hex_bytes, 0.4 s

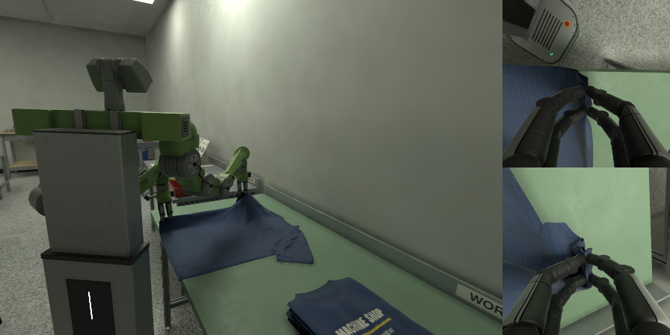R -40 493 1514, 3 97 23, -15 -23 96, 0, tips 18 -8 147, 18 7 147, -18 9 148, -18 -7 148. L -414 544 1236, 4 100 6, -49 -4 87, 0, tips 19 6 147, 18 -8 147, -18 -8 147, -18 8 147. Base. Camera 1435, 1 22 98, 100 -3 0

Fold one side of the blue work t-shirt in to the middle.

7316506737F282A64CFFF8008008008008008008008008008008008007F26F77417A479A800FFF800800800800800800800800800800800800800800800
